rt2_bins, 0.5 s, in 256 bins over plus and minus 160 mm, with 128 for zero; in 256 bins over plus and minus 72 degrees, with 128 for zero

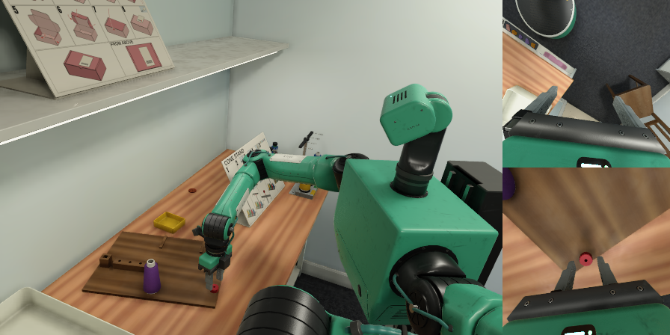R 472 -202 48, 0 1 -100, -60 -80 -1, 43. L 433 489 427, 0 0 -100, 0 100 0, 110. Base. Camera 491 679 881, -11 -89 -43, -99 8 8

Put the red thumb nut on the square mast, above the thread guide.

0 128 128 114 128 128 128 156 128 128 128 128 128 128 0 128 128 128
